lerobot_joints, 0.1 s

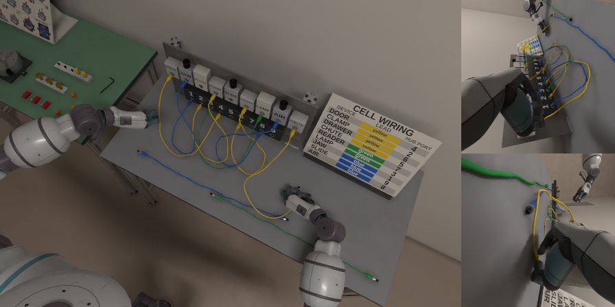R joints 46 41 -15 92 91 -55 -115, 796 -289 13, 77 18 -61, -17 98 7, 7, tips 24 38 133, 27 77 135, 8 54 93. L joints 61 75 -37 114 80 -30 -64, 750 370 209, 78 12 -61, -20 98 -7, 6, tips 24 -39 133, 27 -77 135, 9 -54 92. Torso joints 442. Base. Camera 300 -236 1279, 37 20 -91, 46 -89 0
{"right_j1.pos": 45.9, "right_j2.pos": 40.6, "right_j3.pos": -15.2, "right_j4.pos": 91.9, "right_j5.pos": 90.9, "right_j6.pos": -54.8, "right_j7.pos": -115.2, "right_grip.pos": 6, "right_thumb_x.pos": 23.9, "right_thumb_y.pos": 38.4, "right_thumb_z.pos": 132.8, "right_index_x.pos": 26.5, "right_index_y.pos": 76.9, "right_index_z.pos": 134.7, "right_middle_x.pos": 8.4, "right_middle_y.pos": 54.5, "right_middle_z.pos": 92.7, "left_j1.pos": 61.0, "left_j2.pos": 75.2, "left_j3.pos": -37.4, "left_j4.pos": 114.1, "left_j5.pos": 79.7, "left_j6.pos": -29.7, "left_j7.pos": -63.7, "left_grip.pos": 5, "left_thumb_x.pos": 24.4, "left_thumb_y.pos": -39.0, "left_thumb_z.pos": 133.2, "left_index_x.pos": 26.7, "left_index_y.pos": -77.2, "left_index_z.pos": 134.9, "left_middle_x.pos": 8.8, "left_middle_y.pos": -54.2, "left_middle_z.pos": 92.5, "t1.pos": 441.7, "forward.pos": 0.0, "left.pos": 0.0, "turn_left.pos": 0.0}

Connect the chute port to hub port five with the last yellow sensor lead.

{"right_j1.pos": 45.7, "right_j2.pos": 40.2, "right_j3.pos": -15.3, "right_j4.pos": 91.3, "right_j5.pos": 90.8, "right_j6.pos": -54.6, "right_j7.pos": -116.0, "right_grip.pos": 6, "right_thumb_x.pos": 24.3, "right_thumb_y.pos": 38.8, "right_thumb_z.pos": 132.8, "right_index_x.pos": 26.4, "right_index_y.pos": 77.4, "right_index_z.pos": 134.9, "right_middle_x.pos": 8.4, "right_middle_y.pos": 54.5, "right_middle_z.pos": 93.1, "left_j1.pos": 61.0, "left_j2.pos": 75.1, "left_j3.pos": -37.4, "left_j4.pos": 114.1, "left_j5.pos": 79.7, "left_j6.pos": -29.7, "left_j7.pos": -63.7, "left_grip.pos": 5, "left_thumb_x.pos": 24.5, "left_thumb_y.pos": -39.1, "left_thumb_z.pos": 133.2, "left_index_x.pos": 26.9, "left_index_y.pos": -77.6, "left_index_z.pos": 135.5, "left_middle_x.pos": 8.8, "left_middle_y.pos": -54.2, "left_middle_z.pos": 92.6, "t1.pos": 441.7, "forward.pos": -0.1, "left.pos": 0.0, "turn_left.pos": 0.0}
